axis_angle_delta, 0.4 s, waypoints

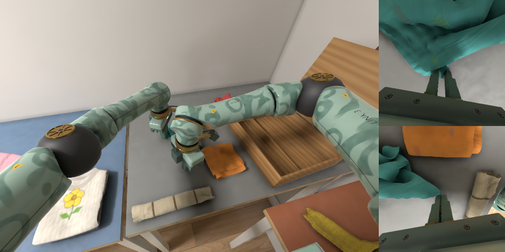R 427 -72 39, 0 6 -100, -94 -34 -2, 2. L 613 -24 13, 3 -2 -100, -88 48 -3, 14. Base. Head -14 46. Camera 174 -20 503, 68 -17 -72, -25 -97 0

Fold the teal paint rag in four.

right position: 0.1 0.0 0.0; rotation: 0.00 -0.01 -1.00 0.4; gripper: 0.0
left position: 0.4 -0.2 -0.3; rotation: 0.20 -0.41 0.89 0.2; gripper: 0.7
base: 0.0 0.0 0.0
head: 0.2 0.1
